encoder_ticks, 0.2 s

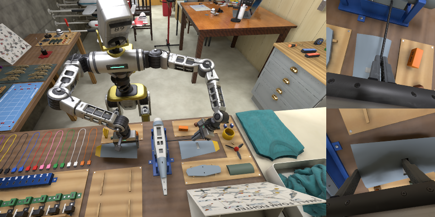R joints 92 5 -111 80 96 -71 74, 446 21 74, 0 0 -100, -2 -100 0, 97. L joints 92 69 -118 71 135 -70 -105, 434 399 71, -1 -54 -84, -100 3 0, 5. Torso joints 476. Base. Camera 913 159 851, -68 8 -72, 12 99 0
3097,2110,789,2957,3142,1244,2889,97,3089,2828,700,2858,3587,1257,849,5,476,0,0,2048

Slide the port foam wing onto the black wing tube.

3097,2110,789,2957,3141,1244,2889,97,3089,2829,701,2869,3583,1263,858,0,476,0,0,2048
